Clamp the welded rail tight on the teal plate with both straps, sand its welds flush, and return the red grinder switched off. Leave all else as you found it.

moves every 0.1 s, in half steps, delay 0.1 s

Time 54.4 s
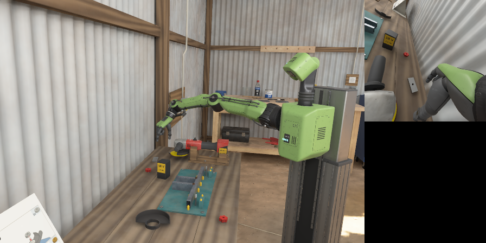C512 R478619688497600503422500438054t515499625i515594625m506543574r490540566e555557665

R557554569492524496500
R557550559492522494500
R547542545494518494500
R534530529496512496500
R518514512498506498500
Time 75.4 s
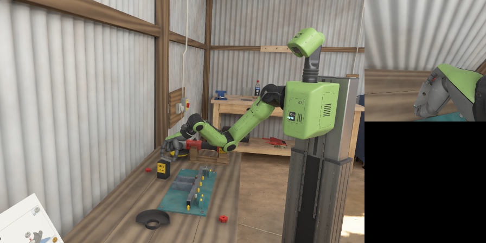C512 R489614584478595476423498564042t516508624i515585625m506545562r490544555e567604625

R502498498 B470498569
B470498570
B472498566
R500500500 B475499561
B479499550
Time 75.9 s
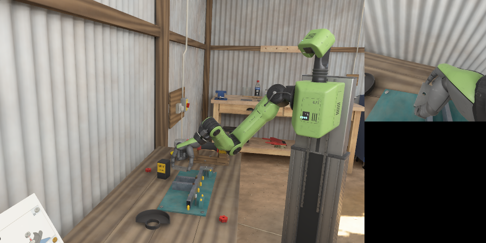C512 R505614552485595471409498542042t516508624i515585625m506545562r490544555e570604611

B485499538
R500500500 B491500523
B497500511
R497500501 B500500514
R498500499 B501500526
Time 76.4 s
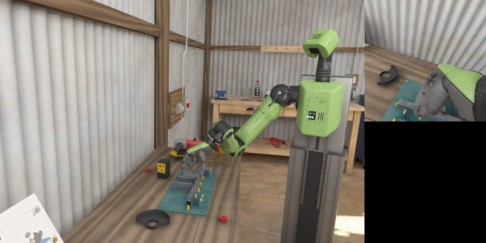C512 R515614539488595470405498531042t516508624i515585625m506545562r490544555e572604606

B500500531
R504498497 B500500520
hold
R500498504
hold
